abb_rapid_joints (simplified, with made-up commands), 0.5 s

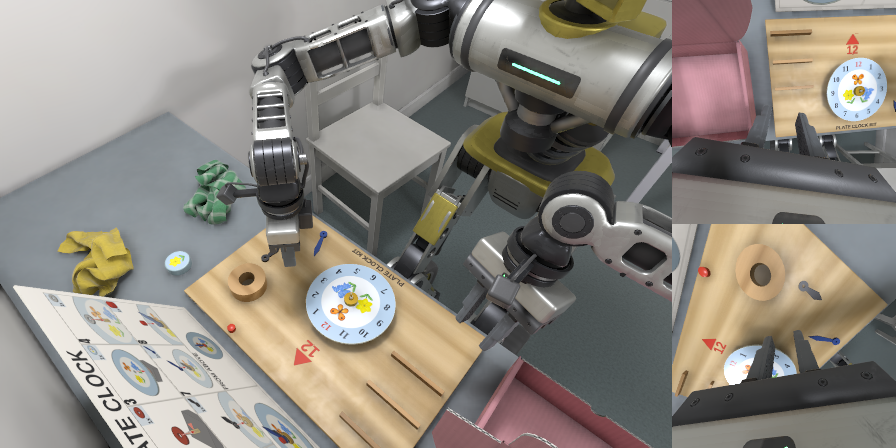R joints 65 39 -68 98 -108 98 94, 457 -174 800, 0 0 -100, -63 -77 0, 28. L joints 80 49 -77 130 -108 91 65, 390 144 880, 30 -7 -95, -23 -97 0, 35. Torso joints 318. Base. Camera 693 193 1387, -44 -46 -77, -72 70 -1
T_ROB_R: MoveAbsJ [65.1,39.0,-68.2,98.0,-108.2,97.7,93.5], v10, fine, tool0;
T_ROB_R: g_MoveTo 27.8;
T_ROB_L: MoveAbsJ [79.6,49.5,-77.1,129.7,-108.3,90.5,65.0], v10, fine, tool0;
T_ROB_L: g_MoveTo 34.6;
Set_torso [318.1];
Set_base [0.0,0.0,0.0];

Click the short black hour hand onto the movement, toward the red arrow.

T_ROB_R: MoveAbsJ [65.2,43.4,-69.6,95.6,-107.2,94.3,66.1], v80, fine, tool0;
Set_base [-0.2,0.0,0.0];
